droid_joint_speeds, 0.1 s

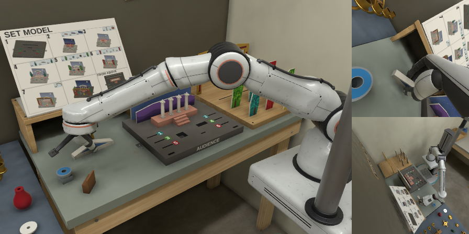R joints -62 59 57 -81 75 51, 584 573 830, 25 -39 -89, 96 21 18, 21, tips 21 44 177, 34 85 179, 9 88 178, -14 57 94, -31 56 85. Torso joints 456. Base. Camera -344 761 1436, 76 -44 -48, -50 -86 1

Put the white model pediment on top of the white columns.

[0.00, 0.00, 0.00, 0.00, 0.00, 0.00, 0.97, 0.009, 0.065, -0.021, -0.012, -0.028, -0.011, -0.002, -0.024, -0.011, 0.000, 0.000, 0.000, 0.000, 0.010, -0.010, 0.000, 0.000, 0.000, 0.00]
